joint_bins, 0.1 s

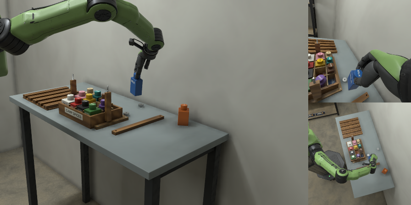R joints -33 119 84 44 109, 511 -398 223, -2 29 -96, 85 51 14, 23, tips 15 26 124, 24 64 125, 7 64 126, -10 43 56. Torso joints 717. Base. Camera -661 -1146 557, 83 47 -32, 50 -86 4

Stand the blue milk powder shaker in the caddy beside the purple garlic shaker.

129 136 139 125 127 23 128 128 128 128 128 128 128 128 128 128 128 128 128 128 128 128
